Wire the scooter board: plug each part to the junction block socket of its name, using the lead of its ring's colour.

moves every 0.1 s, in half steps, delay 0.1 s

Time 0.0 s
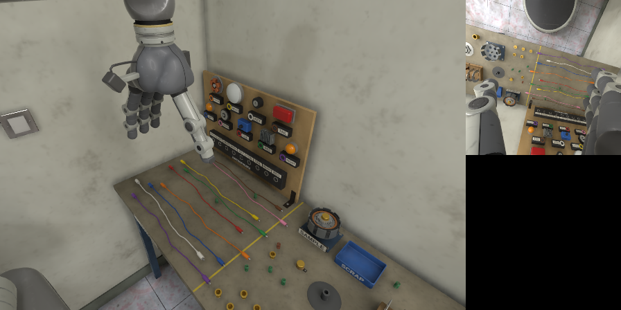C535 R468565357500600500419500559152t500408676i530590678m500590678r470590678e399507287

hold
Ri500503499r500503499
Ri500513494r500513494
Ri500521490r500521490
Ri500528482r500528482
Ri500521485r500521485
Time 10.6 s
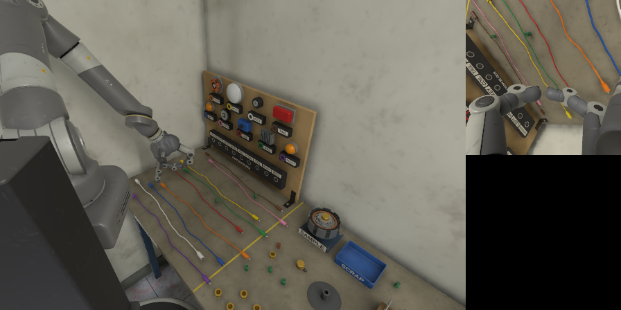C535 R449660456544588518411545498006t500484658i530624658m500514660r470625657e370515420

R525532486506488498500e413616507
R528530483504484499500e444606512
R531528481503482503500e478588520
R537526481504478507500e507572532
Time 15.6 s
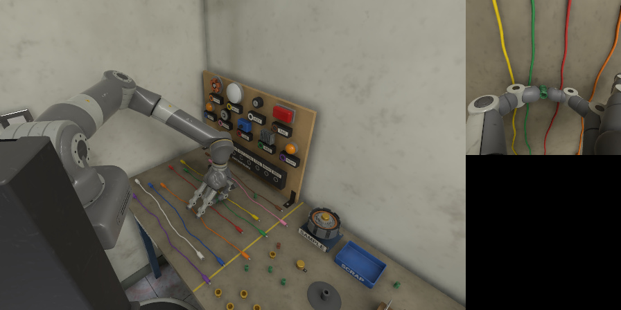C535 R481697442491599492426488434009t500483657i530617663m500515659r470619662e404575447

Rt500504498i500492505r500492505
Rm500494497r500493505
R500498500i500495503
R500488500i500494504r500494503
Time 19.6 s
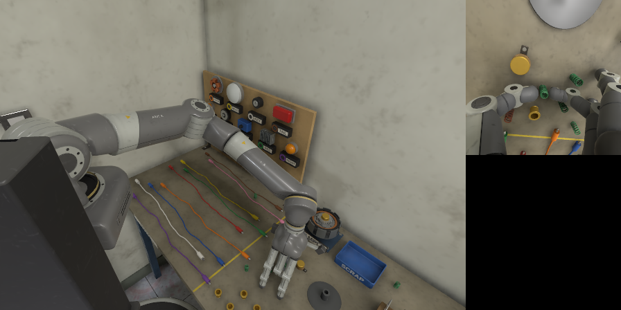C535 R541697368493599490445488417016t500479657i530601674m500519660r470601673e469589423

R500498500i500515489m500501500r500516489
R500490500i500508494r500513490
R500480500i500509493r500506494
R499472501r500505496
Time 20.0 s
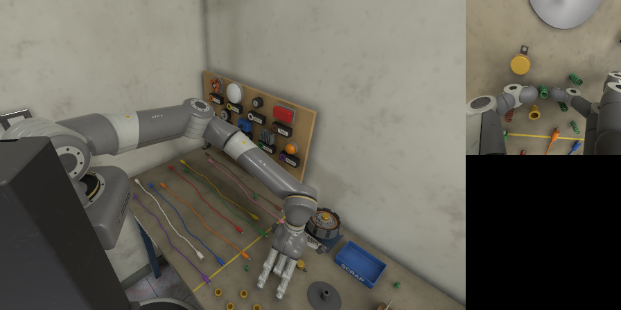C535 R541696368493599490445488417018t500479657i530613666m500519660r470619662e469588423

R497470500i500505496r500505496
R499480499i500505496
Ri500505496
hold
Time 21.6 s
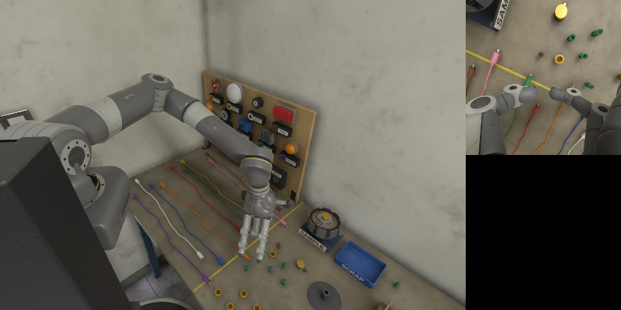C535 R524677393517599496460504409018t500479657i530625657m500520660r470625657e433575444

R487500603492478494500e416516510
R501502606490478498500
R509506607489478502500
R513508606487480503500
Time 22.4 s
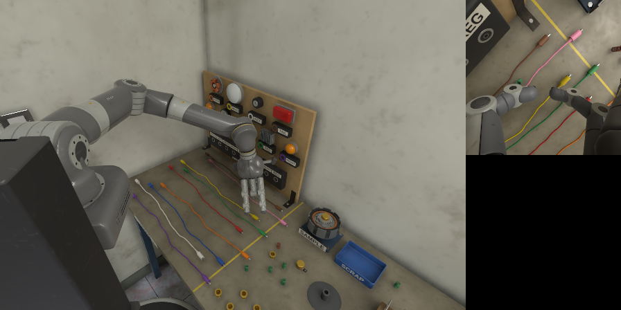C535 R524680441521597488492489401018t500479657i530625657m500520660r470625657e416584445

R503544540e519526494
R502536517501498501500
R498520504
R500506500
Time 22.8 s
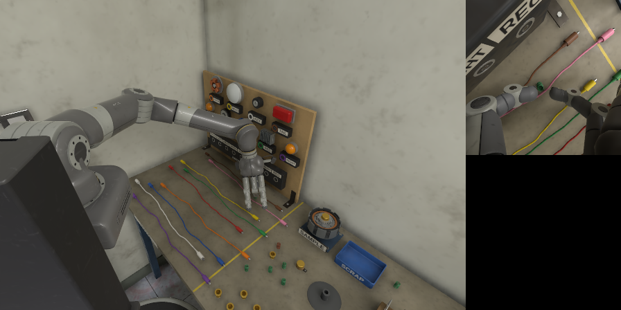C535 R524688449520597486494487401018t500479658i530625657m500520660r470625657e419588445

R500500500
hold
R500500500
R497508500
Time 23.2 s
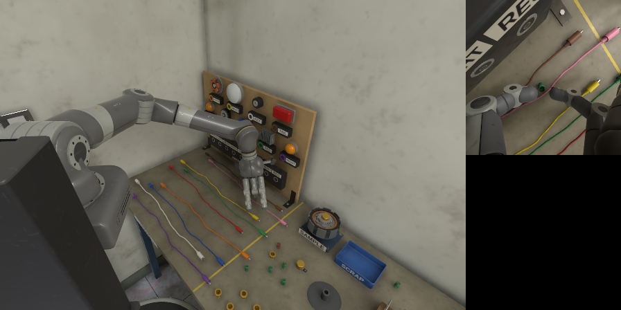C535 R524689449520597487494488401018t500479658i530625657m500520660r470625657e419588444

R497516500
R499524501
R500526500
R500524500
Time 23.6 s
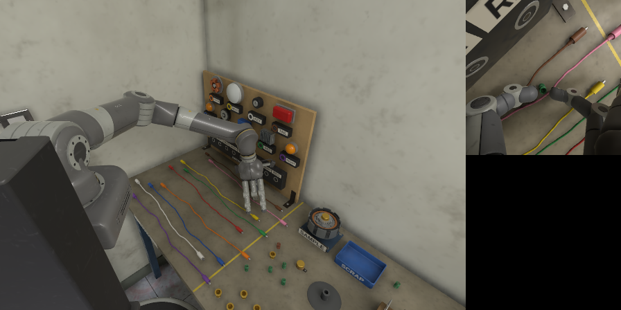C535 R524693449520597487494488401018t500479658i530625657m500520660r470625657e419590444

R500518500
hold
hold
Rt500505501m500495500
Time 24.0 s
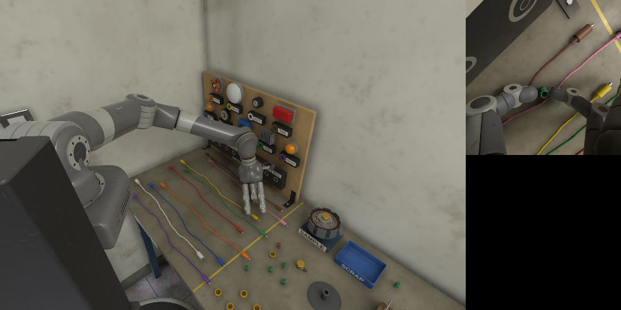C535 R524696449520597487494488401018t500479658i530625657m500520660r470625657e420592443

hold
Rt500505500m500495500
Rt500500499m500498499r500499500
Rt500501498i500497503m500496497r500497503
Rt500503498i500493506m500493496r500493506
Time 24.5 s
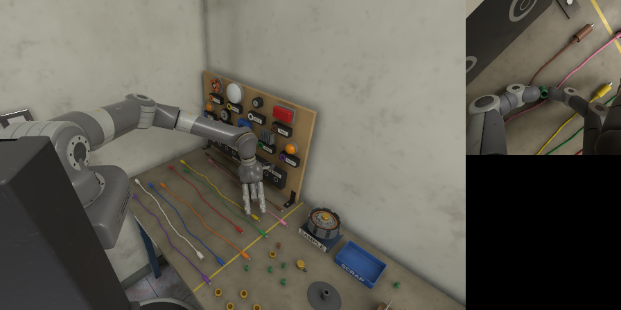C535 R524696449520597487494488401010t500482658i530625657m500516661r470624657e420592443

Rt500504498i500493506r500492506
Rt500504498i500492506m500494497r500492506
Rt500504498i500492506m500494498r500492506
Ri500492506r500492505
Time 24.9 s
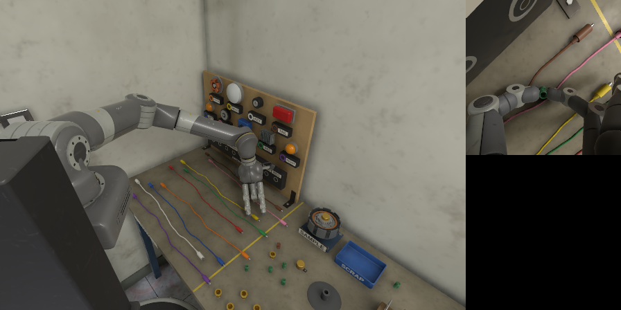C535 R524696449520597487494488401008t500483657i530616664m500514659r470615664e420592443

Ri500492505r500492505
R500498500t500505498i500492505m500493497r500492505
R501488499i500492505r500492505
R500476497i500492505r500492505
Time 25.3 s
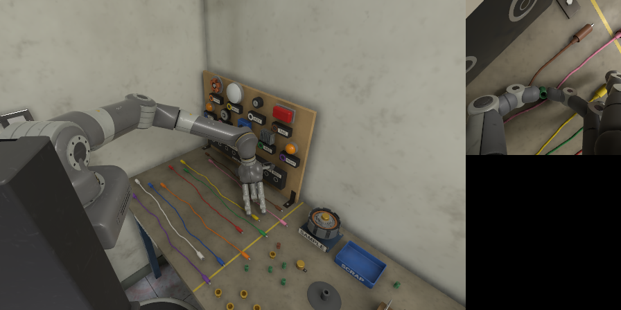C535 R524696449520597487494488401008t500483657i530608670m500514660r470607669e420592444

R501462492i500493504r500491504
R500452479496502501500
R500452452493502504500r500495502
R502458426490500506500
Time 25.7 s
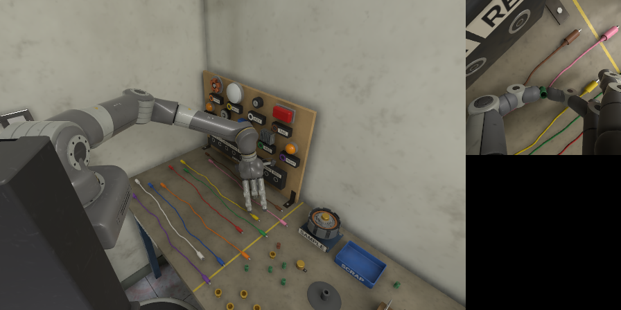C535 R524689447519597486494487401008t500483657i530600675m500514660r470597675e418587445

R499470408485494510500e508492501
R493480402484488512500i500498500r500499501e507504499
R493488399485480513500e509508498
R496492399486474515500e517512495
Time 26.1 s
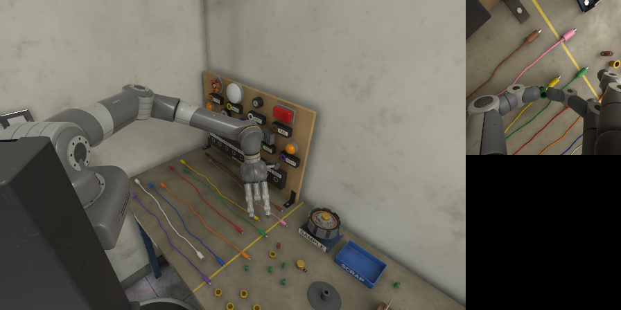C535 R523682428514596477500477403008t500483657i530598675m500514660r470595676e419585445

R505496400488472513500i500497501
R516500403492470512500
R532500413498468510500
R547500424504466507500
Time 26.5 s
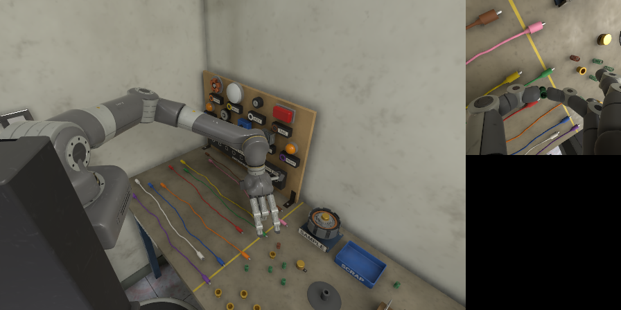C535 R525681406510596472523471407008t500483657i530595676m500514660r470595676e425587444

R559500440508466503500e568512480
R567502452513468499500e568512477
R575504461516468497500e574508472
R580506464517468495500e580504467
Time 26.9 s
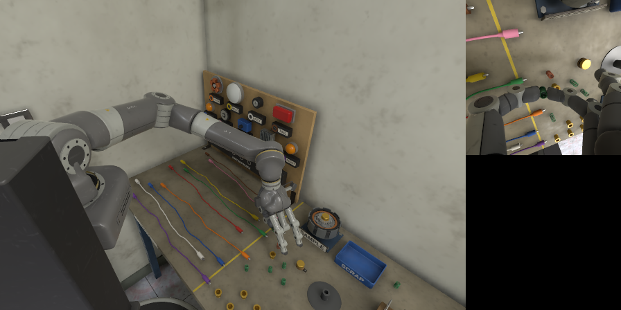C535 R539681391514598483550478416008t500483657i530594676m500514660r470595676e444590438

R586510467517472493500e582506460
R587516466519478491500e585506451
R579530465518486490500e577516448
R566542469513492491500
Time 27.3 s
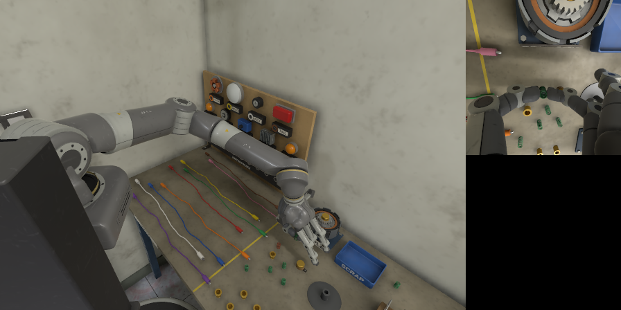C535 R556683384519598497564486424008t500483657i530594676m500514660r470595676e458591431

R541548480507496493500
R519544491
R504534499
R500522500
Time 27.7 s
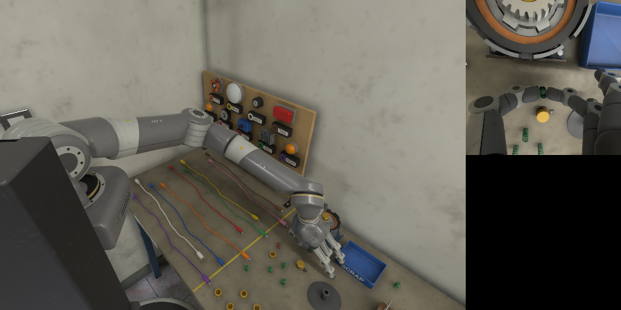C535 R566694379523597504566488426008t500483657i530595676m500514660r470595676e468597422

R501514501
R500508500t500503499m500495498
R499504501t500501500m500498500
Rt500499500m500501500
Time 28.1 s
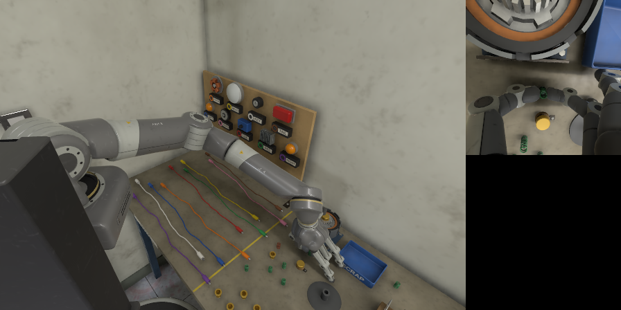C535 R566696379523597504566488426008t500483657i530595676m500514660r470595676e468598421

Rt500498500m500502500
Rt500496499m500503499
Rm500503499
Rt500497500
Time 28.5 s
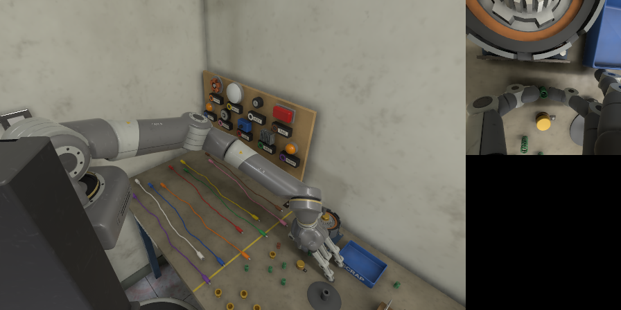C535 R566697380524597504566487426013t500481657i530595676m500517660r470596676e467599421

hold
R500498500
R500492500r500498501
R500482500
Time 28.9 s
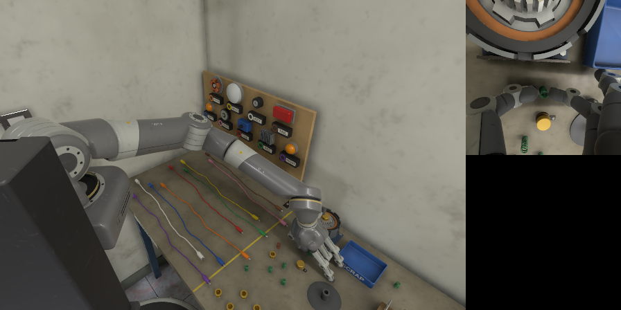C535 R566696380523597504566487426017t500479657i530594676m500519659r470596676e467599421

R500470500i500507497r500506497
R500468500i500516491r500517491
R500480500i500517491r500517491
Ri500516490r500516490
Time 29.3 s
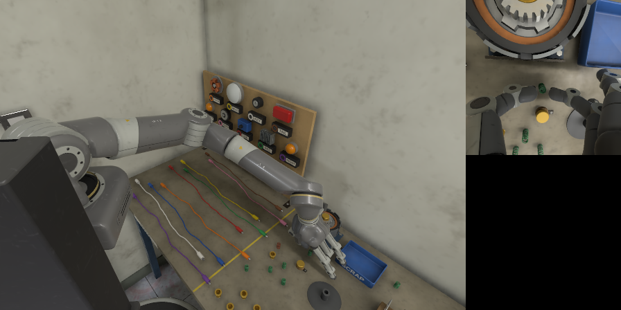C535 R566691380523597505566488426017t500478658i530600673m500519659r470600674e468595423

Ri500513491m500501500r500513491
Ri500512491r500511492
R500496500t500495500i500510493m500506500r500509492
R499482501t500490501m500511501
